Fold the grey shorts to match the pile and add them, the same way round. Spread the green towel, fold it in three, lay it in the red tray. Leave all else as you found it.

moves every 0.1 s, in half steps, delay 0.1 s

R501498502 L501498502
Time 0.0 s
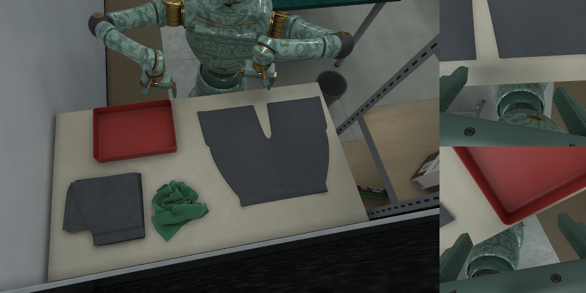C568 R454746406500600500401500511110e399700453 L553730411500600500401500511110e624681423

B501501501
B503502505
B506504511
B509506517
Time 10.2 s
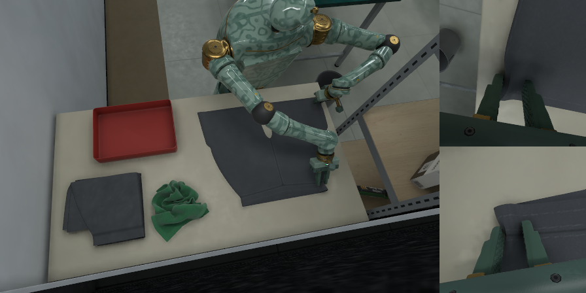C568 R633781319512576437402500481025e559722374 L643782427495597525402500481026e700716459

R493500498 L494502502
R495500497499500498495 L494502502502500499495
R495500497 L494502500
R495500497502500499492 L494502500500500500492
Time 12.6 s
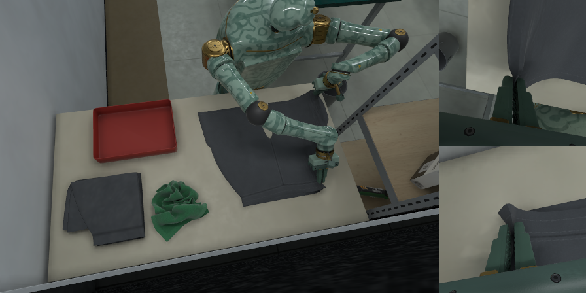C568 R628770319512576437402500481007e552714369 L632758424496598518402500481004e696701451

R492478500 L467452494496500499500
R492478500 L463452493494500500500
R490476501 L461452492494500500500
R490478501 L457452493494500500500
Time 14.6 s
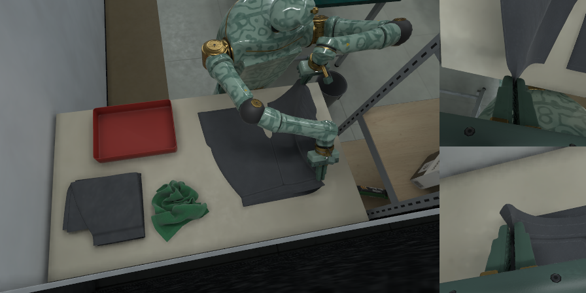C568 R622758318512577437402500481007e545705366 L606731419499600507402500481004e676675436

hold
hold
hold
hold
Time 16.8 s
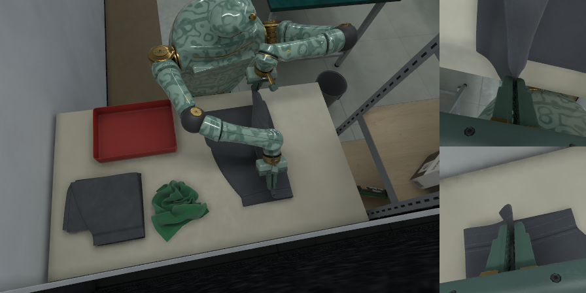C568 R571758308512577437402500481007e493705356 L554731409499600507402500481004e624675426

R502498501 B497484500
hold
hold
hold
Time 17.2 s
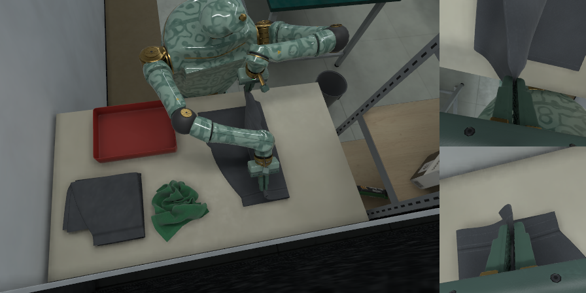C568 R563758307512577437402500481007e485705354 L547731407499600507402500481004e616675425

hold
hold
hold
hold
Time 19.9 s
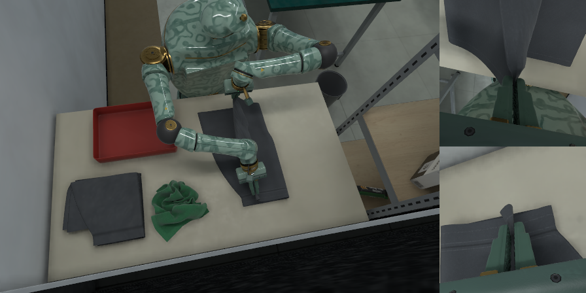C568 R557770305527576440404515476007e471714348 L533742405496598518402500481004e605680410

R493522498503496489500 L477528498507500502500
R494520500503496489500 L477530500507500502500
R494520500505496488500 L477530500506500500500
R496516499503496489500 L479530499506500500500
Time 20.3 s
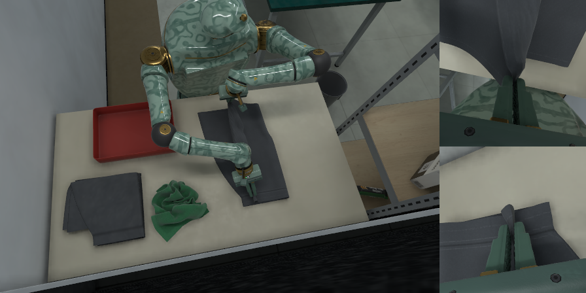C568 R555775305535575443406523474007e465719347 L528749404495597524402500481004e600685404

R498510501502496493500 L485518500
hold
hold
hold
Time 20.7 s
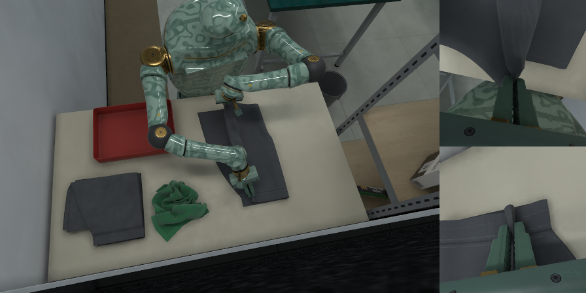C568 R554778304540574446408529472007e462722347 L525753404495596527402500481004e597687401

L500500500
hold
hold
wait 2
R494498500500500500507 L498500501502500501500
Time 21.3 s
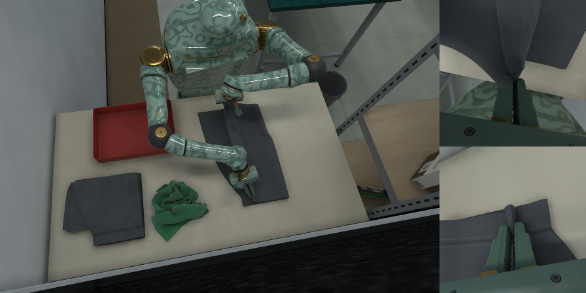C568 R554778305540574446408529472007e462722347 L525753404495596527402500481004e598688401

R487498499500500500521 L496502501
R483496498 L492506500
R483492498500500500503 L490508501502500499500
R481486499 L488510501
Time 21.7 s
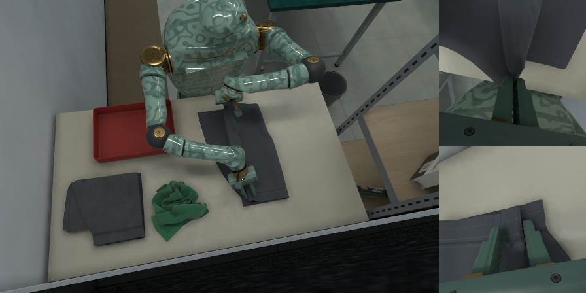C568 R553778304540574446408529472028e460722347 L524753404494596528402500481004e597689401

R482482503501500502500 L485514500502500501500e489518488
R481474505501502504500 L479518499502500501500e488526485
R479468506503502505505 L477520498502500501500e480520485
R475466507504502507500 L477522498502500501500e478520485
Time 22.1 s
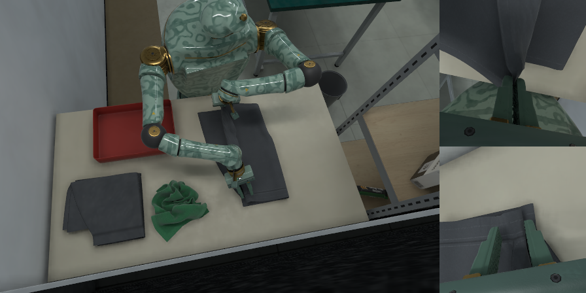C568 R548774304538575446408528473031e457719346 L521757403494595530402500481004e594692398

R471464508504502507504 L477522498504500501500
R464464511504500507500 L477524498
R454464514504500507503 L475526498502500501500
R442462515506502509500 L475528500502500501500
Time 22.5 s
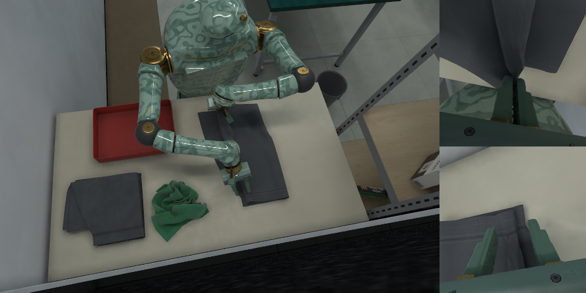C568 R542767306534578448406524474040e452713346 L516762403494594533402500482004e589696395

R434460517509502510504 L475530498504500501500
R427460521509502510500 L475530498
R423462522509502510503 L477530498502500501500
R427466523509502512500 L479528499502500501500
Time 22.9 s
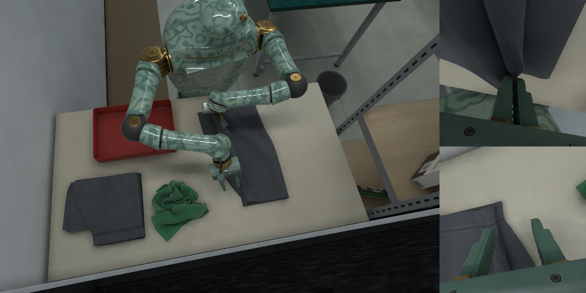C568 R528759309528583452405519476047e442705347 L511768402494593535402500482004e584701392

R431472522511500512500 L481526499
R438478522511502512500 L485524500
R440482522510502514500 L487522499502500501500
R446486524510502516500 L490520501
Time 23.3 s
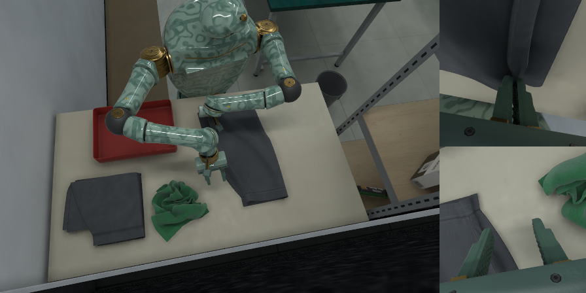C568 R514753313521588457403513478050e431700350 L507774401493593537402500482004e580706390

R448488524510502516500 L492520500
R448490524510502516500 L492520500
R452492523510502516500 L494516500500498500500
R471496516509502510500 L496508501
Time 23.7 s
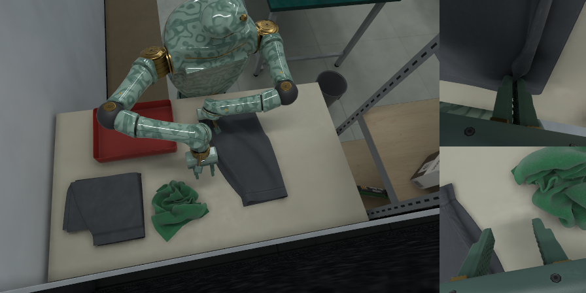C568 R502750318511592463402504480050e425695353 L505779401493592538402500482004e578710390

hold
hold
hold
L494500500502500499510
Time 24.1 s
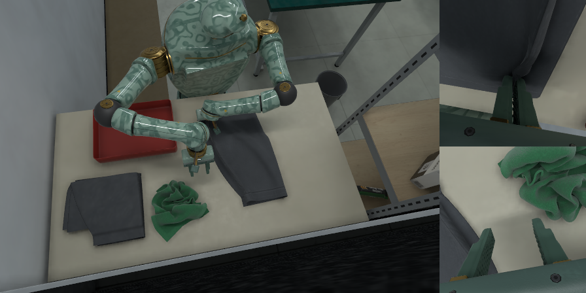C568 R499750320506594467402500481050e424694354 L504779401493592538402500481004e578710389

L487500499502500499524
L485498500
L489494499498502501504
L494488500
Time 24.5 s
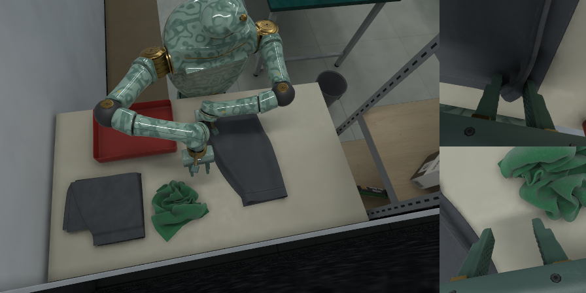C568 R499750320506594467402500481050e425694354 L503780401493592539402500481028e576711389

L496480499498502501504
L498468499496504501500
L499460496495508503504
L499458496493510504500
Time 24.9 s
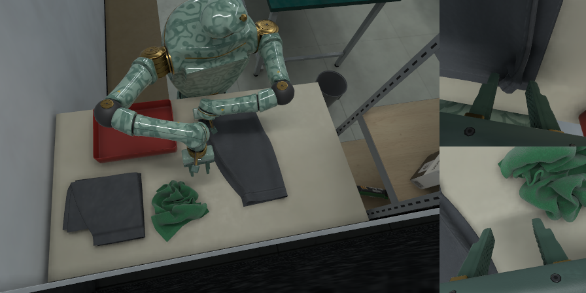C568 R499750320506594467402500481050e425694354 L501776400493593537401500483036e575708389

L501464496492510502500
L499478498496506501500
hold
L501498502
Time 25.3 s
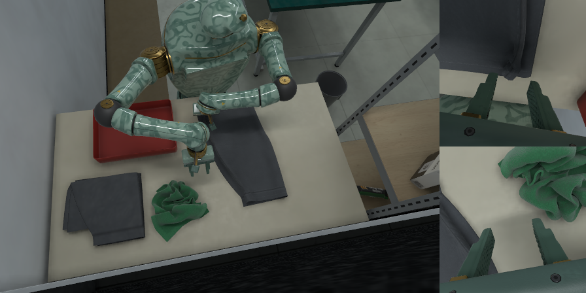C568 R499750320506594467402500481050e425694354 L501769399494594533401497490040e575703390

hold
L504496499500502500503
L518488491495510505500
L537478482490520511500e550504508
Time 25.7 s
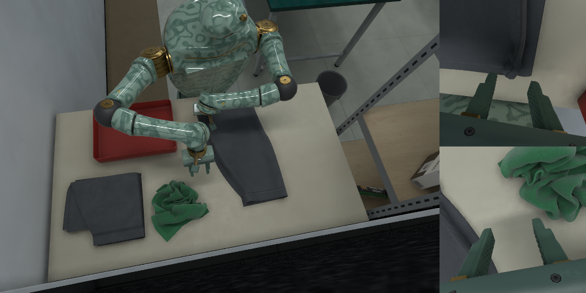C568 R499750320506594467402500481050e425694354 L502768399494594533400496491043e575703390

L548474479487524514500
L550474479487524514500
L548476477488526511500
L548478477488526509503
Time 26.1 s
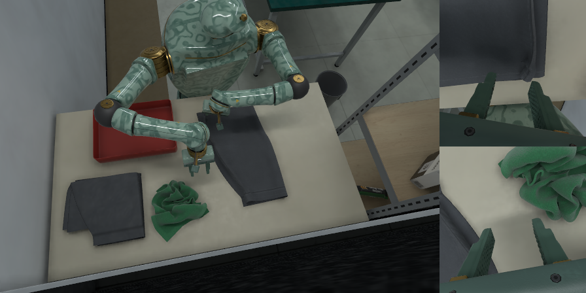C568 R499750320506594467402500481050e425694354 L512763394489596526401486509043e587703393

L548482479488526509500
L549482481488526511500
L548486479488526511500
L548488479488526509503
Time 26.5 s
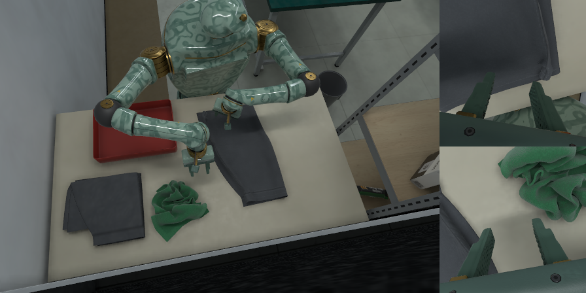C568 R499750320506594467402500481050e424694354 L522759390485597519406480529046e599705397

L548490479488526509500
L549492481487526507500
L549494481486526508500e542528526
L547496482487526507500
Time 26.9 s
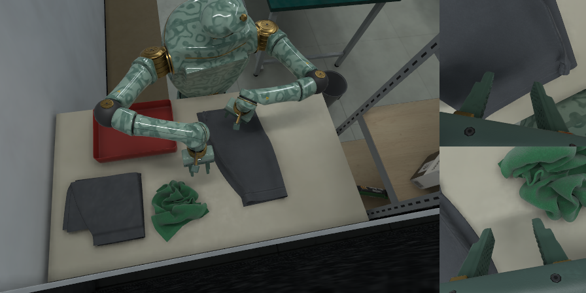C568 R499750320506594467402500481050e424694354 L532757386482597514414478546049e609708402

L546498480487526507500
L548500479487526507503
L549502481487528507500
L547504482487528505500
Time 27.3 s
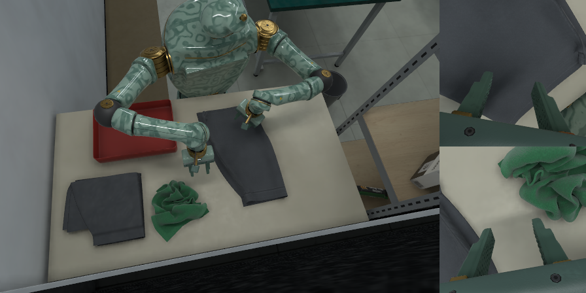C568 R499750320506594467402500481050e425694354 L543757381478597508428479566052e617715409

L547506482485526506500
L547508482485526506500
L547510484487528505500
L547510484487528505500
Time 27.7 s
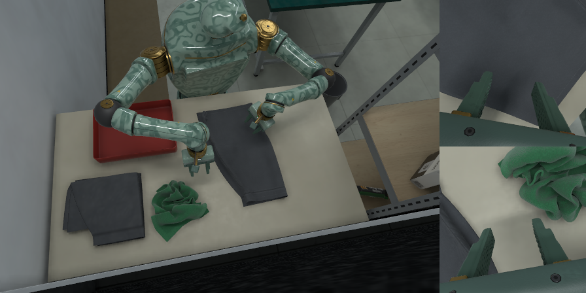C568 R499750320506594467402500481050e424694354 L553758377474597502444483581052e624721416

L547512484485526506500
L547514484485526506500
L547518484485528506500e514538531
L547520482485528504500e509540529
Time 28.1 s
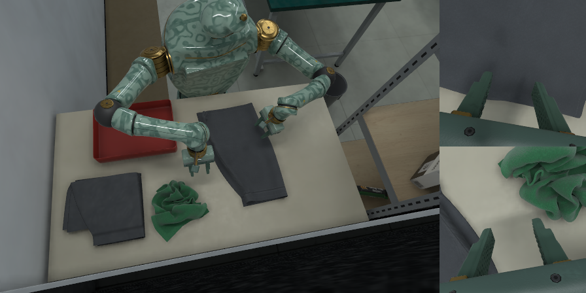C568 R499750320506594467402500481050e424694354 L563761373470595498462490592052e628728423

L547522482485528504500
L544520485486526504500
L527514493492516502500
L510504497496506501500
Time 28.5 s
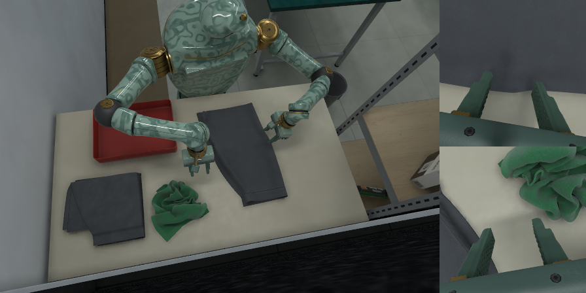C568 R499750320506594467402500481050e424694354 L572765370466594494479498598052e630735429

hold
hold
R503500512502514499500
R507502521506528498503 L499500502500500500503
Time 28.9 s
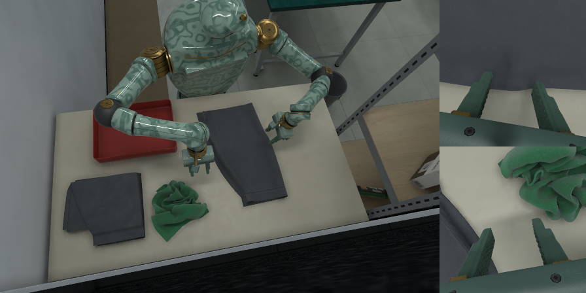C568 R499750320506594467402500481050e425694354 L573766370466594494482500598052e631736430

R511502526508534498500
R511504526510534499500
R511506526508534500500
R511506526506534498503
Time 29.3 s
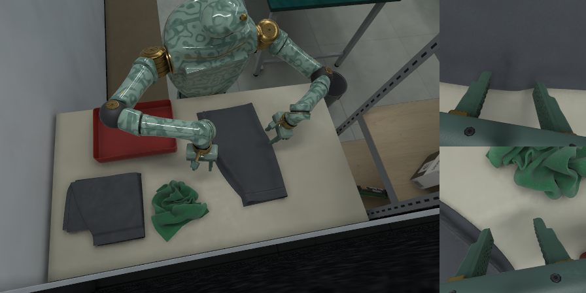C568 R501751325499596472400501507053e429693352 L573766370466594494482500598055e631736430

R511506526506532498500 L500498500
R511508528506532500500 L500498500500500500503
R513510528504532501500
R513510528504532501503e527510491 L499500502500500500504
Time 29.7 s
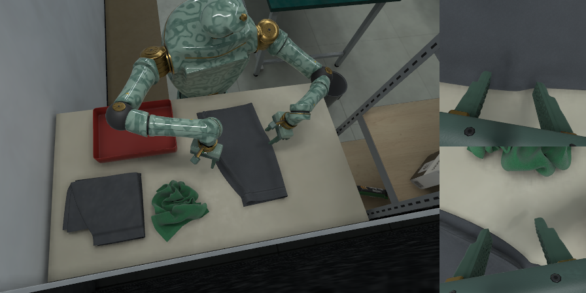C568 R503753331493597477405501531056e434693351 L573766370466594494482500598058e631736430

R513510528504532499500e527514491
R513510528502532499500 L500498500
R514510529502532501500
R514512529502532501500
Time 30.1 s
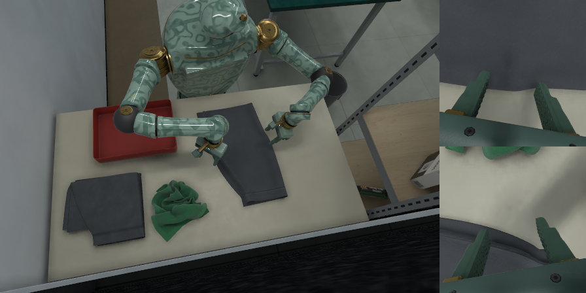C568 R506755336488597481415500552059e440695349 L573766370466594494482500598059e631736430

R516512529501532502500 L498500501
R517512533499534504503 L497500503500498500503
R520514536497536505500 L495500503
R521518540497538505500 L493502504
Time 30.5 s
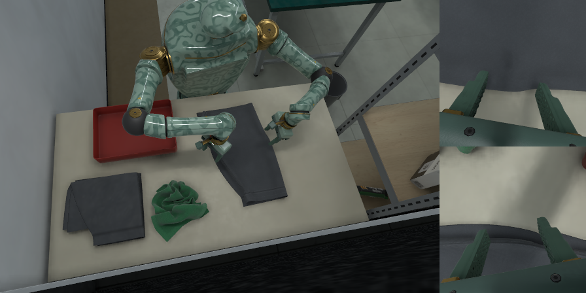C568 R509757342483597485428498569062e447697348 L573766370466594494481500598062e631736430

R521520540498540507500 L491504504500498500500
R523518540496540507500 L491504504
R523520540496538507500 L491504504502498499500
R520522538495534505500 L490506503502498499500
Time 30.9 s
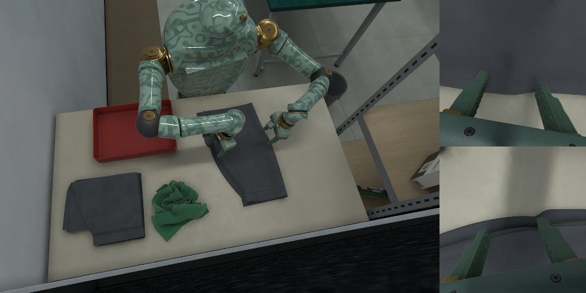C568 R515762351473596489454498589062e457700348 L571767370466594493480499598062e630737430

R517524533497530505500 L490506503
R515522527497524505503 L493508504500498500503
R511522520499518504500 L495508503
R507524513499512502500 L497510503500498500500
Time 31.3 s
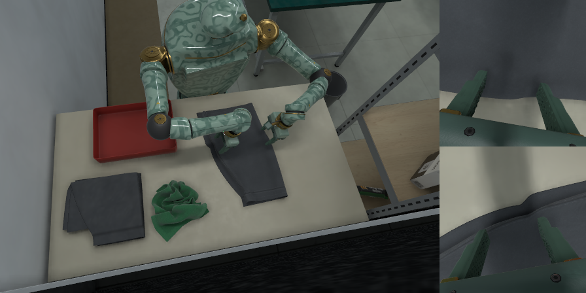C568 R518767357468594492472498596063e465704348 L570769371466594494479499598065e630737429

R502526508 L498514501
R501528504e501528498 L498518501
R500528500 L499526502
R500528500 L501530502
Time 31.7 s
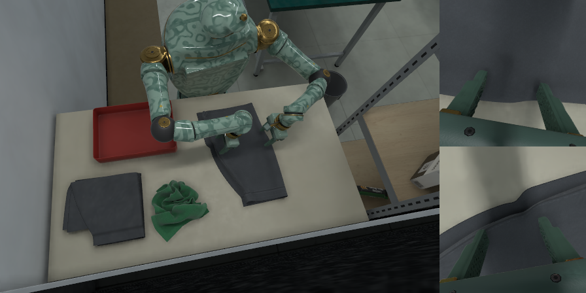C568 R519773359466594494477498597065e467709348 L569772371466594494478499597065e629739430

R500526500 L501530502
R500522500 L500526500
R498518501 L498520501
R499514502 L500512500500500500497
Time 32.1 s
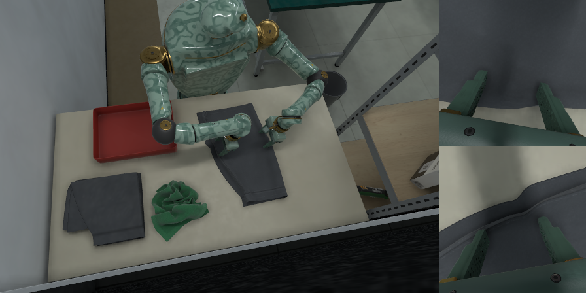C568 R519778359466594494477498597065e468713348 L569778371466594494478499597065e629743431

R501510502 L501508502500500500496
R500506500 L501508502
L499504502500500500503
R498500501500500500497
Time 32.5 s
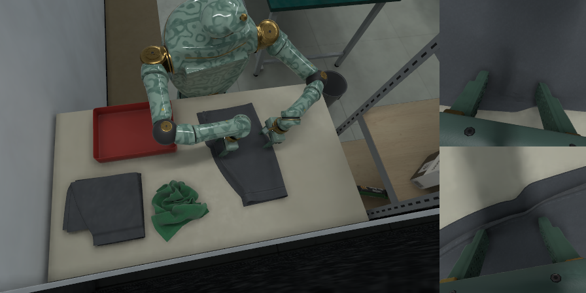C568 R519780359466594494477498597065e468714348 L569781371466594494478499597061e628745432

hold
L500502500
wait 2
R500502500 L500502500
R500504500500500500503 L500504500
